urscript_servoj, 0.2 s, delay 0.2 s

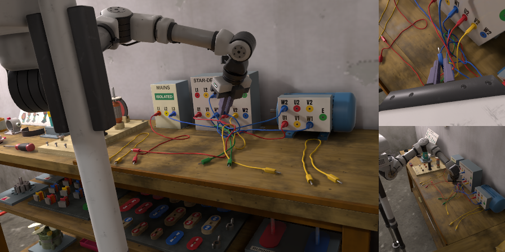R joints -5 110 103 104 94 96 42, 673 -278 122, 38 34 -86, 66 -75 0, 10. Torso joints 572. Base. Camera -287 -426 343, 93 26 -26, 24 -97 -11
servoj([-0.0849, 1.9226, 1.7992, 1.8237, 1.6366, 1.6744, 0.7314])
rq_move(233)
set_torso([0.572])
set_base([0.000, 0.000, 0.0000])

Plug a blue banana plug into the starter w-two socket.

servoj([-0.1945, 1.8695, 1.7593, 1.8700, 1.8656, 1.4623, 1.2446])
rq_move(255)
set_torso([0.571])
set_base([0.000, 0.000, -0.0001])
